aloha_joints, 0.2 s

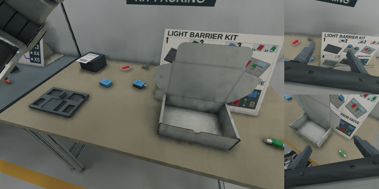R joints -15 70 68 135 -75 92 -7, 319 -329 271, 66 34 -67, 61 -76 21, 110. L joints 104 17 -58 96 -123 97 55, 517 9 389, 79 -21 -57, -25 -97 0, 82. Torso joints 366. Base. Head 10 42. Camera 122 15 396, 73 13 -67, 17 -98 0
[1.807, 0.290, -1.018, 1.680, -2.147, 1.694, 0.960, 0.75, -0.267, 1.223, 1.185, 2.350, -1.301, 1.610, -0.129, 1.00, 0.366, 0.000, 0.000, 0.000, 0.174, 0.733]

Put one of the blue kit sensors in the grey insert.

[1.808, 0.287, -1.020, 1.677, -2.149, 1.695, 0.960, 0.75, -0.266, 1.221, 1.186, 2.351, -1.301, 1.610, -0.129, 1.00, 0.366, 0.000, 0.000, 0.074, 0.174, 0.733]
